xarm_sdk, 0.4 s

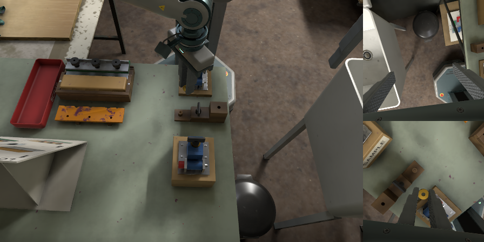R 518 -29 892, 1 0 -100, -77 -64 -1, 21. L 572 337 1095, 0 0 -100, 0 -100 0, 128. Base. Camera 938 -27 1451, -48 -1 -88, -9 100 4
right.set_servo_cartesian([517.9, -29.1, 891.6, -179.6, -0.4, -50.3])
right.set_gripper_position(142)
left.set_servo_cartesian([571.7, 337.0, 1095.3, 179.9, 0.1, 0.1])
left.set_gripper_position(850)
base.move(0.0, 0.0, 0.0)

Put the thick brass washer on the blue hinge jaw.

right.set_servo_cartesian([428.8, -7.3, 899.4, -180.2, -0.1, -32.2])
right.set_gripper_position(2)
left.set_servo_cartesian([572.0, 336.8, 1095.2, 180.0, 0.1, 0.1])
